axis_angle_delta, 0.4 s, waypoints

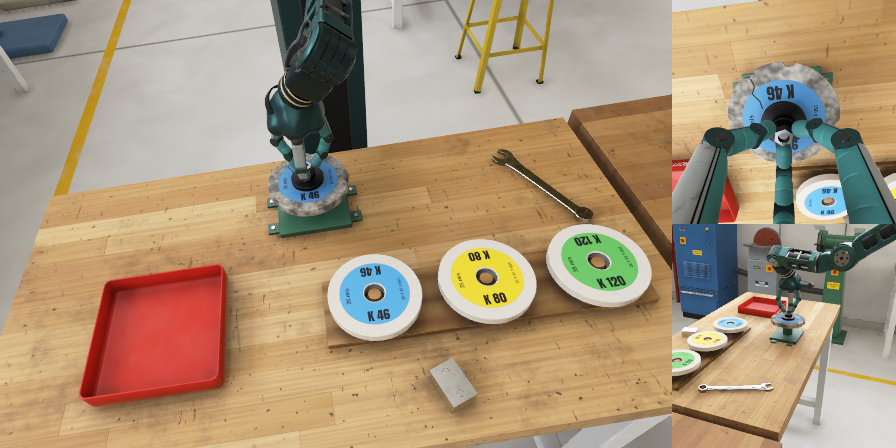R 525 -232 125, 0 0 -100, 75 66 0, 22, tips 0 -19 152, 16 9 152, -17 10 152. Base. Camera 1131 -343 697, -62 15 -77, 34 94 -9

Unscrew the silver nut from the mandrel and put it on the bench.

position: -0.1 -0.1 0.0; rotation: 0.00 0.00 -1.00 17.5; gripper: 1.7; thumb: 0.0 0.0 -0.1; index: -0.1 0.0 0.0; middle: 0.5 -0.3 0.1
base: 0.0 0.0 0.0
